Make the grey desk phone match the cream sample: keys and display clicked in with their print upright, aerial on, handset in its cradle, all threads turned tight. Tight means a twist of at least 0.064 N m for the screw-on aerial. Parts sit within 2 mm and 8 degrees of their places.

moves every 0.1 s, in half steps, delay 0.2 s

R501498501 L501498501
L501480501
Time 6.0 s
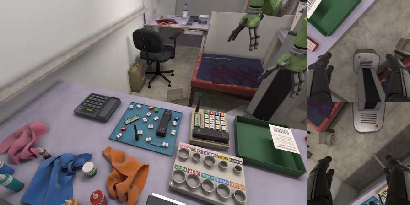C543 R627588464500600500545500411126t518426647i518574647m482574647r482426647e685554507 L643608390500600500455500589126t518574647i518426647m482426647r482574647e714561413

L501448501
L503426500
L503420500
L501440501e490470496
R503500500 L501468501e491488497
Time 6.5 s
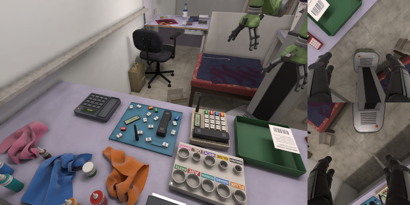C543 R627588464500600500545500411126t518426647i518574647m482574647r482426647e685554507 L643598389500600500455500589126t518574647i518426647m482426647r482574647e714557413

hold
hold
L501500501
hold
hold
L503498503
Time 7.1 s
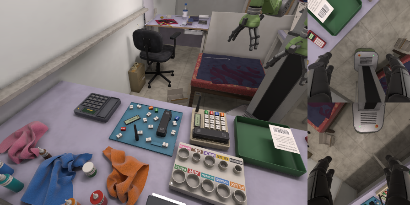C543 R627588464500600500545500411126t518426647i518574647m482574647r482426647e685554507 L643592390500600500455500589126t518574647i518426647m482426647r482574647e712553412

hold
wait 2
B502499501
B505496503
L501500501 B511492505
B518488508
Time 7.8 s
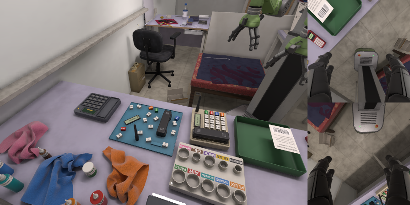C543 R627588464500600500545500411126t518426647i518574647m482574647r482426647e685554507 L643592390500600500455500589126t518574647i518426647m482426647r482574647e712553412

B524484511
B529480513
B534476515
B540473518
B544470521
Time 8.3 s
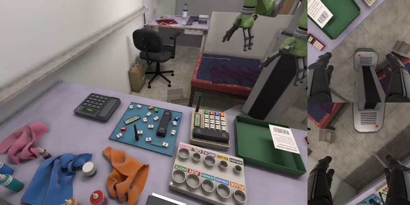C543 R616588463500600500547500412126t518426647i518574647m482574647r482426647e672554507 L634592389500600500452500588126t518574647i518426647m482426647r482574647e703553414

B548467522
B552465524
B556463525
B559461527
B561459528
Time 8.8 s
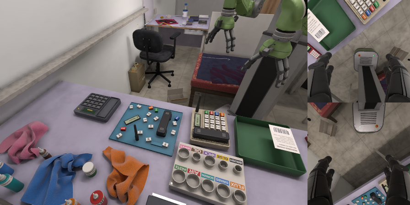C543 R589588458500600500554500416126t518426647i518574647m482574647r482426647e642554506 L613592386500600500446500584126t518574647i518426647m482426647r482574647e679553416

L500500500 B563458529
B563457529
B564457529
B564457529
B564457529
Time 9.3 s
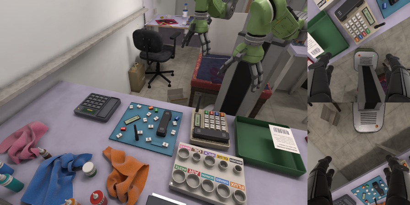C543 R553588449500600500562500422126t518426647i518574647m482574647r482426647e601554502 L584592379500600500438500578126t518574647i518426647m482426647r482574647e648553415

B562458528
B561460528
B558461527
B556463526
B552465523
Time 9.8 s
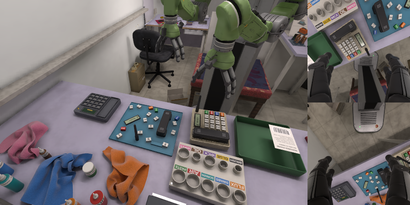C543 R517589435500600500570500428126t518426647i518574647m482574647r482426647e560554493 L555592369500600500430500572126t518574647i518426647m482426647r482574647e615553412

B548468522
B543470520
B539473518
B534476515
B529480513
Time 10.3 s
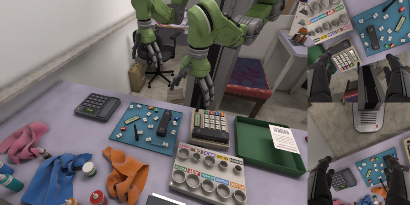C543 R490589421500600500575500434126t518426647i518574647m482574647r482426647e528554483 L533592359500600500424500565126t518574647i518426647m482426647r482574647e589553406

B523484511
B517488508
B511492505
B506497502
hold
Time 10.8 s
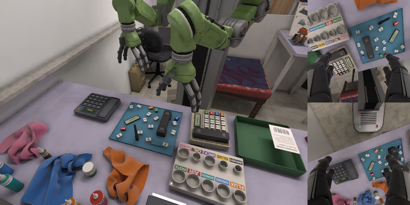C543 R475589413500600500578500438126t518426647i518574647m482574647r482426647e511554476 L521592352500600500422500562126t518574647i518426647m482426647r482574647e575553403

hold
hold
hold
hold
hold
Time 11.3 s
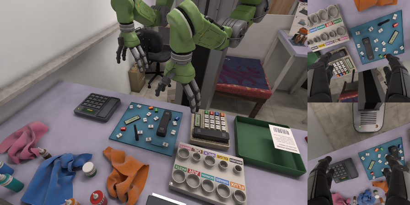C543 R475588412500600500578500438126t518426647i518574647m482574647r482426647e509554475 L521592352500600500421500562126t518574647i518426647m482426647r482574647e574553402

hold
hold
hold
R500520483507498496500 L514500480500494500500e497504492
R495542459512494490500 L528500455500490500500e495506482
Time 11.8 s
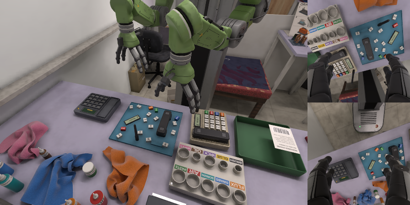C543 R474588412500600500578500438126t518426647i518574647m482574647r482426647e509554475 L520592352500600500421500562126t518574647i518426647m482426647r482574647e574553402

R492556424518486487500 L552500431500482500500e501506476
R492556396518480487500 L570500417500478500500
R497542376515476490500e450488373 L586500418500476500500
R504524371513474493500e457468368 L593500425499478499500
R515508374511472494500e468452368 L599498439499480499500
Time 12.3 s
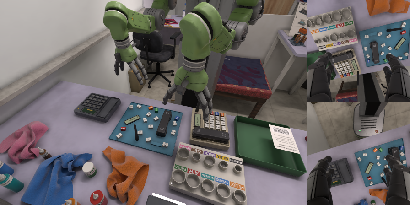C543 R473599399508599512583500445126t518426647i518574647m482574647r482426647e501554459 L530592340500600500415500553126t518574647i518426647m482426647r482574647e574554397

R524500376510472495500e478448369 L602498451499482499500
R539492380508468494500e491448370 L605498459499482499500
R553488385510466495500e506454371 L608500462499482499500e513498493
R557482405508468497500 L612498463499482499500
R552478434504474498500 L614498467499484499500
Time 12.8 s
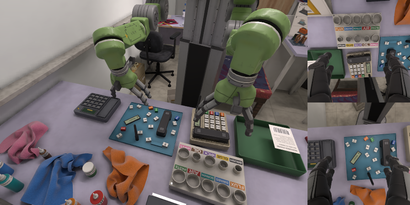C543 R477602368509596528594500467126t518426647i518574647m482574647r482426647e494542425 L555592324500600500407499537126t518574647i518426647m482426647r482574647e579552393

R536480465501484499500 L600496476499486499500
R518488490 L577498488499490499500
R504494501497498500500 L545496496499494499500
R499498504
hold
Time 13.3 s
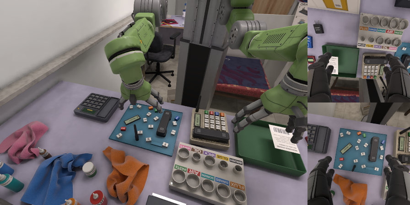C543 R488598352505594535599500485126t518426647i518574647m482574647r482426647e497534407 L581592316499600500403499524126t518574647i518426647m482426647r482574647e585551391

L499498501
hold
hold
hold
R500496508
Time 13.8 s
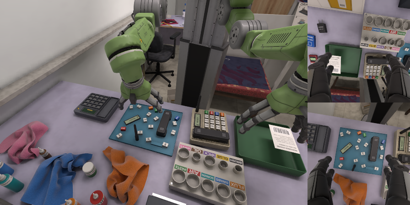C543 R488598352505594534599500486126t518426647i518574647m482574647r482426647e498534408 L583592315500600500403500523126t518574647i518426647m482426647r482574647e585551390

hold
hold
hold
R501496501
R516490501497494500500t500506500i500494500m500494500r500506500
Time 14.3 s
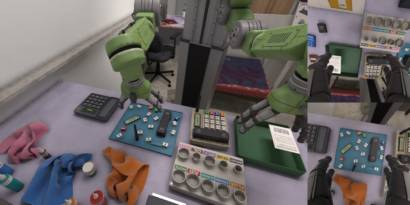C543 R488598353505594534599500486126t518426647i518574647m482574647r482426647e498534408 L583592316500600500403500523126t518574647i518426647m482426647r482574647e585551390

R534486502492484500500t500512500i500489500m500489500r500511500
R562510501480460501500t500511500i500489500m500489500r500511500
R586540499470436499500t500509499i500490499m500490499r500511499
R596564500464422494500t500506500i500489500m500489500r500511500
R590570498464422488500t500505500i500489500m500489500r500511500
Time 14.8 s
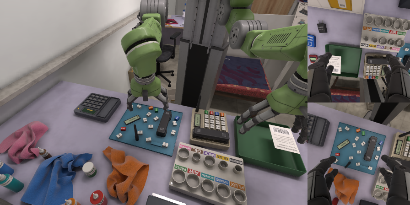C543 R497599352499597525600500505108t518438647i518562647m482562647r482438647e502537412 L583592315500600500403500523126t518574647i518426647m482426647r482574647e585551390

R581582499464422483500t500505500i500488500m500488500r500512500 L497498503
R571588498465422478500t500507500i500489500m500489500r500511500
R558598500470422474500t500508500i500489500m500489500r500511500
R545598499475424471500t500508500i500488500m500488500r500512500
R528586499481442476500t500509500i500488500m500488500r500512500
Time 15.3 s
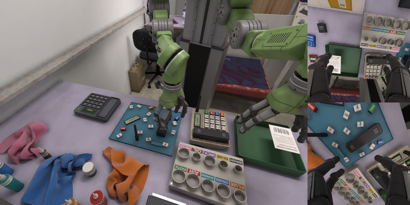C543 R517617350503600497578500563084t518447647i518547647m482547647r482454647e511558429 L583592316500600500403500523126t518574647i518426647m482426647r482574647e585551390

R514564500487464482500t500509500i500488500m500488500r500512500
R504534501493482490500t500509500i500488500m500488500r500512500
Rt500511500i500495500m500495500r500505500
Rt500512500i500495500m500495500r500505500
R499500504t500512500
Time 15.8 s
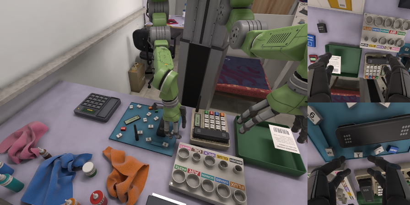C543 R525635349523597489542500591049t518462647i518528647m482528647r482473647e509566433 L583592315500600500403500523126t518574647i518426647m482426647r482574647e585551390

Rt500510498i500482495m500482495r500518495
Rt500502500i500499500m500499500r500501500
R499500501t500501500
R497500500m500507502
hold
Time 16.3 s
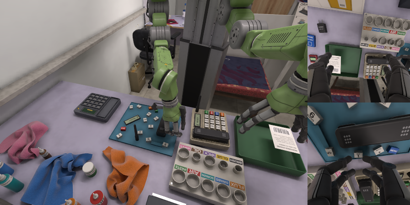C543 R524635350523597489543500591027t518476646i518519645m482519645r482482645e509567434 L583592316500600500403500523126t518574647i518426647m482426647r482574647e585551390

Ri500501500
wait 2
R499512504t500504500i500495500m500495500r500505500
R500522506
R500518506t500504500i500495500m500495500r500505500
R500504503500502500500t500504500i500495500m500495500r500506500
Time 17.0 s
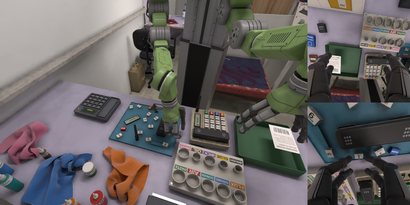C543 R524636349523597489543500591030t518477646i518523647m482523647r482477647e509567433 L583592316500600500403500523126t518574647i518426647m482426647r482574647e585551390

Rt500504500i500495500m500495500r500505500
R499498501500500500500t500504500i500495500m500495500r500506500
Rt500499500i500500499m500495500r500506500
Ri500500499m500495500r500506500
Rm500495500r500506500
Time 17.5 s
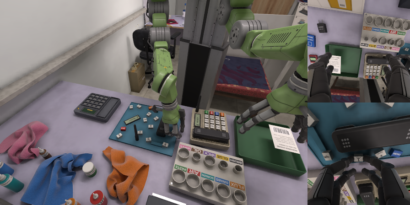C543 R524639350523597489543500590019t518482647i518518647m482514647r482486647e509567433 L583592316500600500403500523126t518574647i518426647m482426647r482574647e585551390

Rm500494500r500506500
Rm500494500r500505500
Rt500502500i500498500m500498499r500503499
Rt500506498i500492497m500493496r500507496
Rt500510497i500487496m500489494r500512494
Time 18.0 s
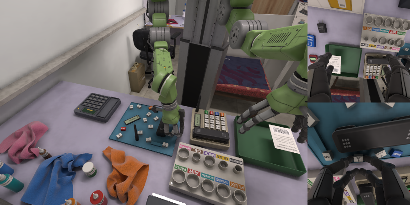C543 R524639350523597489543500590021t518481647i518518647m482507647r482493647e509567433 L583592316500600500403500523126t518574647i518426647m482426647r482574647e585551390

Rt500510497i500486495m500487494r500513494
R500498503t500509497r500513494
R500492503
R500480503
R497454503
R489430506500502500500
R469408515500516500500
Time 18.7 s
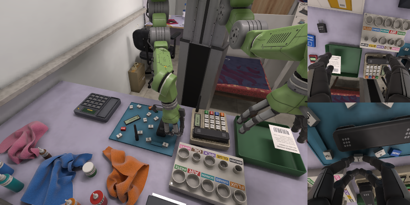C543 R524637350523597489543500590017t518483646i518516646m482506646r482495646e509567434 L583592316500600500403500523126t518574647i518426647m482426647r482574647e585551390

R446400526500530500500
R422410536501540499500
R402430542501544499500
R390450547503546500500
R384464550501548501500e477494542
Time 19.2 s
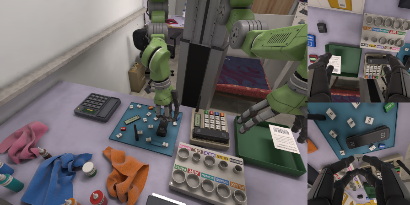C543 R514616354521596484558500581017t518483646i518516646m482506646r482495646e506564440 L583592316500600500403500523126t518574647i518426647m482426647r482574647e585551390

R383476551501548501500e480494539 Le498504496
R380484551501548501500
R378492553501546501500
R378496553501546501500
R378502553501548501500
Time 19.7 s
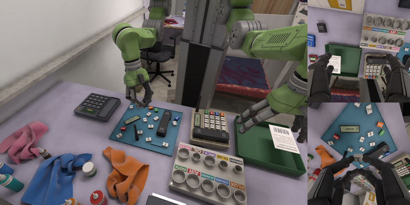C543 R485607365514596477586500551017t518483646i518516646m482506646r482495646e500563451 L583592316500600500403500523126t518574647i518426647m482426647r482574647e585551390

R378508553500548500500
R380514551500548500500
R380522551501546501500
R384532550501546501500
R390544547501548501500
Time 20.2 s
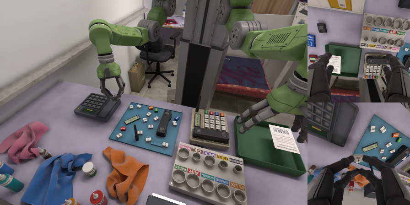C543 R457607376505596474599499517017t518483646i518516646m482506646r482495646e495565455 L583592316500600500403500523126t518574647i518426647m482426647r482574647e585551390

R403568541501548501500
R422586533500544503500
R454582522500530503500
R481564512
R496536504500504503500
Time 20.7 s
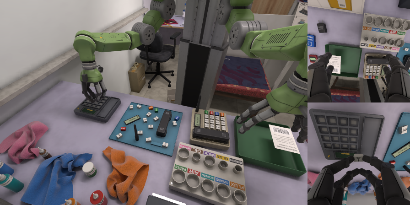C543 R427622388494597475596499472017t518483646i518516646m482506646r482495646e488569455 L583592316500600500403500523126t518574647i518426647m482426647r482574647e585551390

R501514501
hold
hold
hold
hold
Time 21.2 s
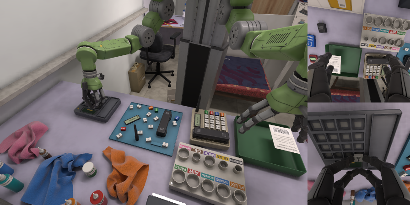C543 R424631389491597476594500466017t518483646i518516646m482506646r482495646e487571456 L583592316500600500403500523126t518574647i518426647m482426647r482574647e585551390

hold
R501498501
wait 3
R501504501t500505498i500493498m500494497r500506497
R503510503t500501500i500499500m500499500r500501500
Rt500499500i500501500m500501500r500499500
Rt500498500i500501500m500502500r500498500
Rt500498500i500502500
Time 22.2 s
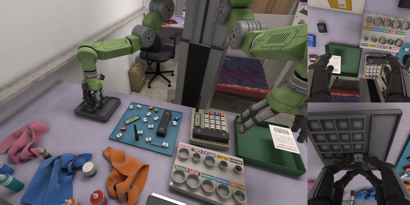C543 R425632389491597476594500467018t518483647i518517647m482507646r482495646e488572456 L583592316500600500403500523126t518574647i518426647m482426647r482574647e585551390

R501496501t500497500i500503500m500503500r500497500
R501486501t500492500i500508500m500513500r500487500
R503478500499500499500t500494500i500506500m500514500r500484500e497488497
R517480494495498490500t500498500i500503500
R529488489494494480500t500502500m500506500
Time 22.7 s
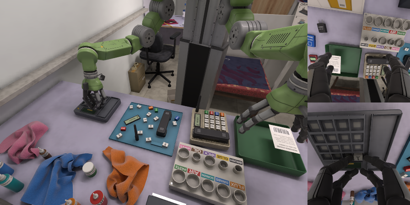C543 R425631389491597476594500466028t518477647i518521647m482512646r482489646e488572456 L583592316500600500403500523126t518574647i518426647m482426647r482574647e585551390

R524500492494496483500r500497500
R510506498
R503520500
R501528501
R503528503
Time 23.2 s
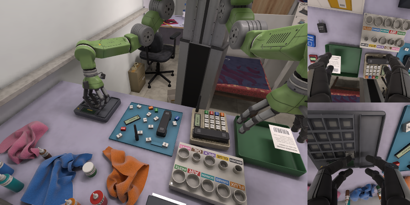C543 R429630387501596472594490469032t518476647i518525647m482524646r482476646e487570455 L583592316500600500403500523126t518574647i518426647m482426647r482574647e585551390

Rt500497501
Rt500495502
hold
R508516500t500497503i500497500m500498500r500502500
R516488498t500497502i500496499m500497499r500503499
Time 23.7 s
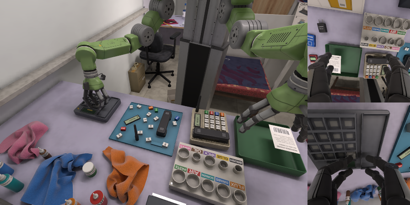C543 R429631387500596473595491469029t518480644i518524647m482524646r482476646e486570455 L583592316500600499403500523126t518574647i518426647m482426647r482574647e585551390

R527458489497504497500t500502500i500491497m500492498r500509498
R547450465494516503500t500509497i500486495m500487496r500514496
R573466443493528507500m500488497
R586490427495534509500t500497502i500506503m500505502r500494502
R580502416495534509500t500494503
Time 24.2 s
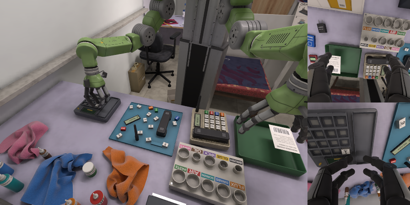C543 R433625384498596472593491464018t518481645i518516644m482516644r482484645e490570456 L583592315500600500403500523126t518574647i518426647m482426647r482574647e585551390

R570510409495534509500
R561518406496534510500i500504501
R551528402496536510500
R543536408496534510500
R528540433496526507500
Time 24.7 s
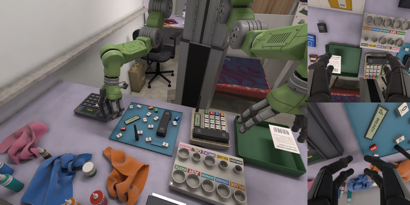C543 R451625365483594471581496441026t519479647i518521647m482520646r482479646e497572450 L583592316500600500403500523126t518574647i518426647m482426647r482574647e585551390

R513538463497516506500
R503524489
R497508500
hold
hold
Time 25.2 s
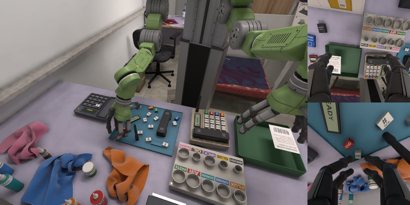C543 R459635347470592475565500424027t519479647i518522647m482521646r482479646e498571437 L583592315500600500403500523126t518574647i518426647m482426647r482574647e585551390

hold
hold
R500514503500502500500t500505500i500494500m500496500r500505500
R500526503
R500520503500502500500t500506500i500494500m500496500r500505500
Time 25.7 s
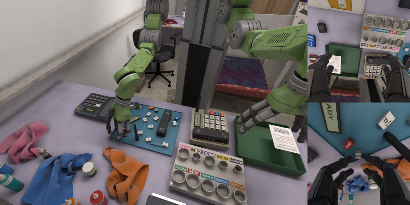C543 R458635347470592474565500424027t519479647i518521647m482521646r482479646e498571437 L583592316500600500403500523126t518574647i518426647m482426647r482574647e585551390

R500506503t500505500i500494500m500496500r500505500
Rt500505500i500494500m500496500r500505500
Rt500501500i500499499m500496500r500505500
Ri500499499m500496500r500505500
Rt500500499m500496500r500505500
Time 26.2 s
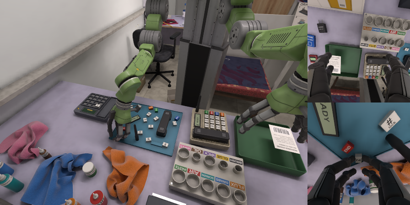C543 R458638347470592475564500424013t519486647i518515648m482515646r482487647e498571437 L583592316500600500403500523126t518574647i518426647m482426647r482574647e585551390

Rm500496500r500505500
Rm500496500r500505500
Rm500496500r500504500
Rm500495500
Ri500498499m500499499
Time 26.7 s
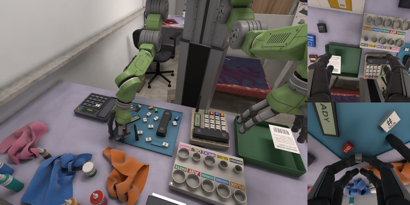C543 R458638347470592475564500424014t519485647i518515647m482510646r482493647e498572437 L583592316500600500403500523126t518574647i518426647m482426647r482574647e585551390

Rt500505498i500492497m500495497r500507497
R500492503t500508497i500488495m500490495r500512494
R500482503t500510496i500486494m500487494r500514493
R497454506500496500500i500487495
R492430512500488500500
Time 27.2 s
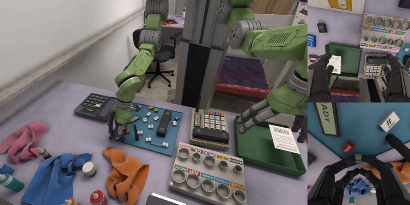C543 R458637347470592475564500424012t519486646i518513646m482507646r482496646e498571437 L583592316500600500403500523126t518574647i518426647m482426647r482574647e585551390

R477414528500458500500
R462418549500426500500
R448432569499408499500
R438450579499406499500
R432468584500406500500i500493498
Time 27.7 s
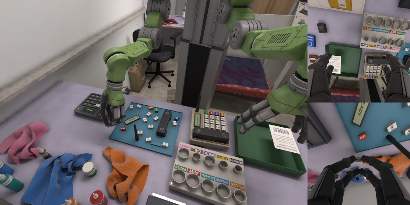C543 R453620354481592466587500451006t519489645i518510645m482507646r482496646e496571444 L583592316500600500403500523126t518574647i518426647m482426647r482574647e585551390

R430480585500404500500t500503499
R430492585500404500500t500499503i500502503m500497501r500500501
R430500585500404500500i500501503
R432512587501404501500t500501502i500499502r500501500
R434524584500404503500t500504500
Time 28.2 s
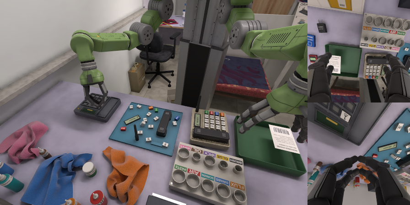C543 R437614375513592463595499532000t519491646i518506645m482507647r482494647e486567451 L583592316500600500403500523126t518574647i518426647m482426647r482574647e585551390

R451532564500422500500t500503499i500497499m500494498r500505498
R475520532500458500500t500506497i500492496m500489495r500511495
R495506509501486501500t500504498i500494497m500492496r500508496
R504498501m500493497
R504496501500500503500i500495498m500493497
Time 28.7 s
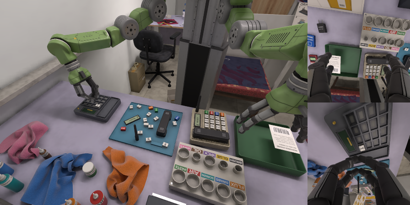C543 R425619389532592476560499580000t519493646i518505646m482506647r482494648e469558448 L583592316500600500403500523126t518574647i518426647m482426647r482574647e585551390

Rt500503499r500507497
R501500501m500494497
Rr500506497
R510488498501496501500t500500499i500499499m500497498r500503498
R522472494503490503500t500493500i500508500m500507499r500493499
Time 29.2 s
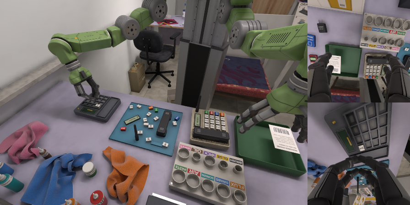C543 R426619389531592477560500580000t519493647i518505646m482506647r482494647e470558448 L583592316500600500403500523126t518574647i518426647m482426647r482574647e585551390

R553478482505470510500t500486500i500515500m500515500r500485499
R585500468507446515500t500487500i500516501m500516500r500484500
R605518462508430521500
R608524459508426524500i500505500r500495500
R606530460505426524500m500502500
